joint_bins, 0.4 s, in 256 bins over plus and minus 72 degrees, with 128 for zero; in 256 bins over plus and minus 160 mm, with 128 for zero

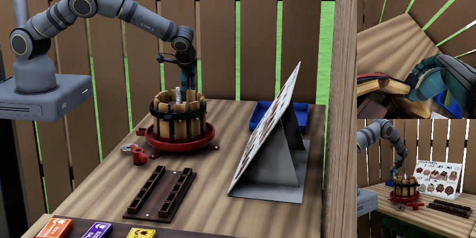R joints 11 52 27 74 7 54 -86, 544 126 142, -2 -18 -98, 4 98 -18, 39, tips 13 12 104, 20 64 105, 6 64 105. Torso joints 577. Base. Camera 984 -1471 670, -27 90 -35, 96 27 -4

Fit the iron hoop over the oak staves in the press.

128 125 128 128 128 131 129 117 128 129 128 128 128 128 128 128 128 128 128 128 128
